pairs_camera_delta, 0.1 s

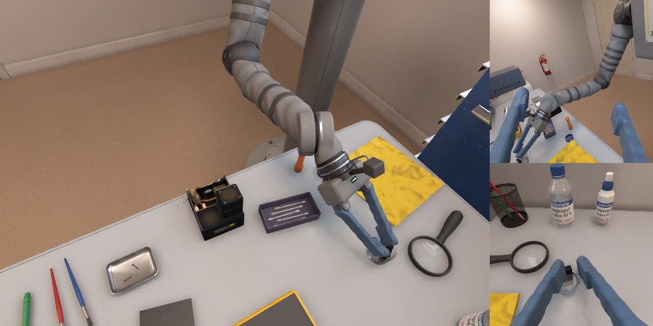R 265 155 549, 53 85 0, -74 46 -49, 18. L 505 -262 510, -100 0 6, 5 -45 89, 124. Camera 585, 3 -61 -79

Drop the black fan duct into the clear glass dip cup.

R: position x=-15 y=-35 z=-13 rotation rx=+2.8 ry=-1.7 rz=+1.4 | L: position x=+0 y=+0 z=+0
